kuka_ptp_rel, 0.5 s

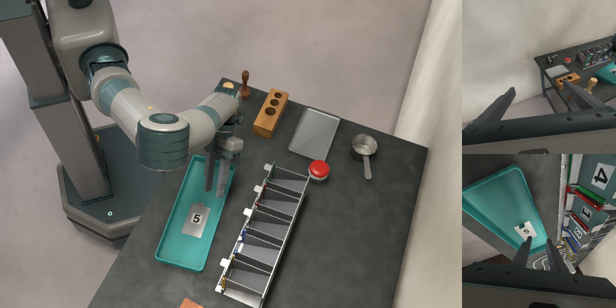R joints -12 121 -4 141 91 -95 -152, 274 -551 908, -30 -55 -78, 49 -79 37, 38. L joints 72 35 -34 120 -99 78 18, 600 53 1122, 43 -75 -50, -86 -51 3, 128. Torso joints 574. Camera 101 -1121 2051, 19 50 -85, 95 -32 3

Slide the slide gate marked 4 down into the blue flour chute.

R: PTP_REL {A1 9.99, A2 0.42, A3 -0.75, A4 -3.21, A5 -0.96, A6 1.73, A7 24.60}
R: GRIP(40.9)
